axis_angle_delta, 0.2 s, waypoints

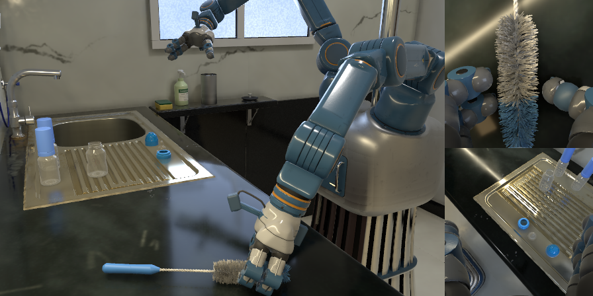R 498 -314 309, 59 55 -59, 69 -72 2, 115, tips 0 -72 116, 15 70 117, -15 70 117. L 677 443 20, 42 -7 -90, -45 -88 -14, 43, tips 0 33 108, 15 -33 109, -15 -33 109. Camera 950 920 402, -40 -87 -30, -91 42 0

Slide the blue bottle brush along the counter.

right position: 0.1 0.0 0.0
left position: 0.1 0.0 -0.3; rotation: 0.99 -0.12 0.01 0.2; gripper: 4.4; thumb: 0.0 0.1 0.0; index: 0.0 0.0 0.0; middle: 0.0 0.0 0.0
